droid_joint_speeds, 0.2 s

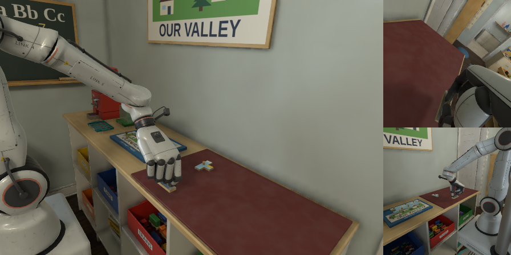R joints -5 -10 133 -63 78 92, 429 -103 49, 0 0 -100, 2 -100 0, 0, tips 25 52 154, 26 80 156, 9 61 93, -14 58 83, -30 58 75. Torso joints 355. Base. Camera 50 -639 479, 63 70 -33, 75 -65 5

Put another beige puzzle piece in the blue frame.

[-0.36, 0.00, -0.09, -0.01, 0.05, -0.12, 1.00, 0.000, 0.000, 0.000, 0.000, 0.000, 0.000, 0.000, 0.000, 0.000, 0.000, 0.000, 0.000, 0.000, 0.000, 0.000, 0.000, 0.000, 0.000, 0.00]
